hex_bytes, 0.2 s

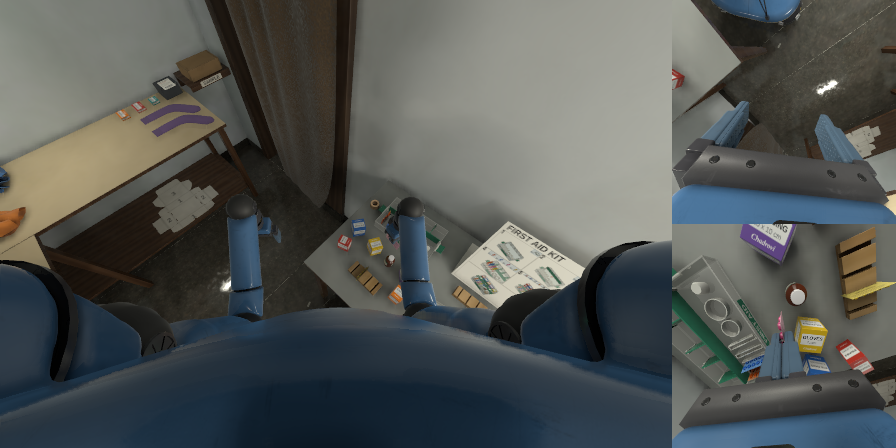R 227 806 358, 0 100 -1, -84 -1 -54, 5. L -259 742 332, -1 100 4, -100 -1 -3, 94. Base. Camera 938, 0 88 47, 100 0 0

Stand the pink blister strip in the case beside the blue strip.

70B6B17FA7F77E7C24EF9800800800800800800000800800800
